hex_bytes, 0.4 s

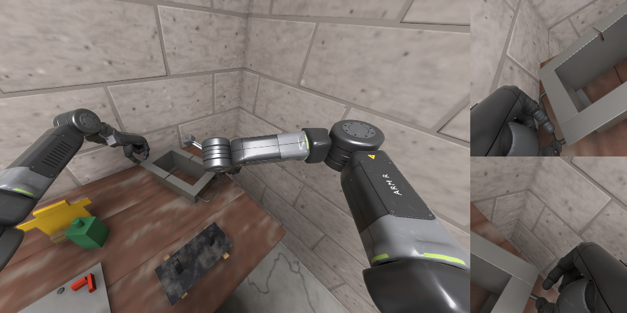R -15 429 398, -15 98 9, 49 0 87, 3, tips 15 33 123, 16 60 124, 6 43 74, -10 40 65, -21 39 59. L -331 429 454, 0 100 0, -49 0 -87, 3, tips 15 -34 123, 16 -60 124, 6 -43 74, -10 -40 65, -21 -39 59. Base. Camera 527, 5 65 76, 100 -8 0

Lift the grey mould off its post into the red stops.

8028059AC800800800FFF8068557F480E79B7EF8008008008008008008028007F28067FA9A5800800800FA47F780F81A8017FF81880280480D80180180A7FF80080E800800800
